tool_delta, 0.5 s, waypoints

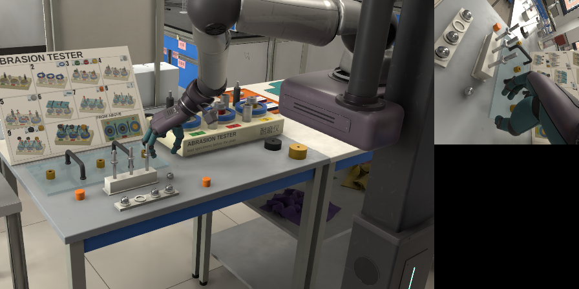R -115 528 1200, -9 95 29, -95 1 -32, 40, tips 15 19 124, 23 74 125, 6 74 125, -10 40 66, -21 39 59. Base. Camera 584, 2 39 92, 100 -6 0

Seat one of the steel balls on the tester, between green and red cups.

R536497489509520562499t500500500i500499500m501500500r500500500l500500500 B500500500
